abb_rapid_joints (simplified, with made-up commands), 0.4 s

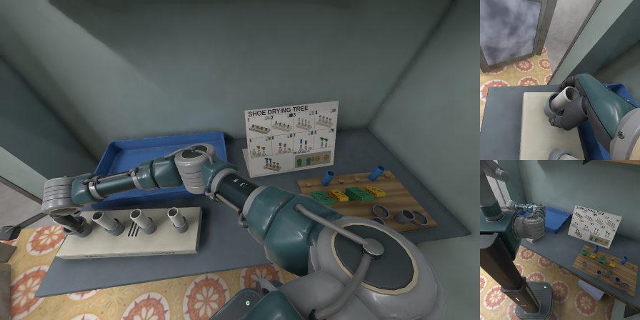R joints 72 -3 -88 63 51 -51 53, 603 248 930, -7 17 -98, 90 44 1, 51, tips 15 14 124, 24 79 125, 7 81 125, -10 43 56, -22 42 51. Torso joints 757. Base. Head -37 48. Camera 118 -48 1477, 53 -40 -75, -60 -80 0
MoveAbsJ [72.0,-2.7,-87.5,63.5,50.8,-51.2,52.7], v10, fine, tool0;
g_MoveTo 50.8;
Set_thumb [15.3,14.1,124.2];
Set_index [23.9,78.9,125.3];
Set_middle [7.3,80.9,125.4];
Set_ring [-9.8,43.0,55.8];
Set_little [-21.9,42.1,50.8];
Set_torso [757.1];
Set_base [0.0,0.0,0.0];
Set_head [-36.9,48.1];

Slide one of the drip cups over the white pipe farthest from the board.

MoveAbsJ [72.0,-2.7,-87.6,63.6,50.8,-51.2,52.7], v10, fine, tool0;
g_MoveTo 56.5;
Set_thumb [15.3,10.5,124.3];
Set_index [24.0,82.2,125.5];
Set_middle [7.8,83.4,125.7];
Set_ring [-9.9,42.4,56.0];
Set_little [-21.4,41.7,51.1];
